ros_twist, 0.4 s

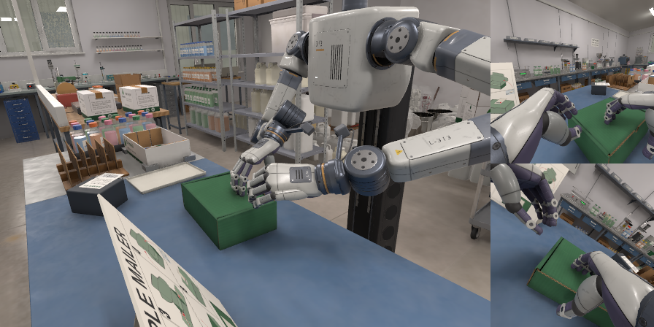R 435 103 84, 17 13 -98, 98 11 18, 79, tips 15 0 125, 21 93 126, 4 95 125, -13 94 121, -28 95 107. L 476 225 139, 21 -71 -67, -89 14 -43, 21, tips 15 -29 124, 21 -65 125, 4 -65 126, -12 -66 122, -27 -67 109. Base. Camera 743 761 428, -37 -86 -35, -91 41 -5

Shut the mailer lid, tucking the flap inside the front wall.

right_twist: {linear: {x: 0.059, y: -0.058, z: 0.122}, angular: {x: 0.00, y: -0.16, z: -0.01}}
right_gripper: {position: 0.058}
right_thumb: {thumb_x: 0.000, thumb_y: 0.022, thumb_z: 0.000}
right_index: {index_x: 0.000, index_y: -0.031, index_z: 0.000}
right_middle: {middle_x: 0.001, middle_y: -0.031, middle_z: -0.001}
right_ring: {ring_x: 0.000, ring_y: -0.034, ring_z: 0.000}
right_little: {little_x: 0.000, little_y: -0.032, little_z: 0.006}
left_twist: {linear: {x: 0.000, y: 0.000, z: 0.000}, angular: {x: 0.00, y: 0.00, z: 0.00}}
left_gripper: {position: 0.021}
left_thumb: {thumb_x: 0.000, thumb_y: 0.000, thumb_z: 0.000}
left_index: {index_x: 0.000, index_y: 0.000, index_z: 0.000}
left_middle: {middle_x: 0.000, middle_y: 0.000, middle_z: 0.000}
left_ring: {ring_x: 0.000, ring_y: 0.000, ring_z: 0.000}
left_little: {little_x: 0.000, little_y: 0.000, little_z: 0.000}
cmd_vel: {linear: {x: 0.000, y: 0.000}, angular: {z: 0.000}}
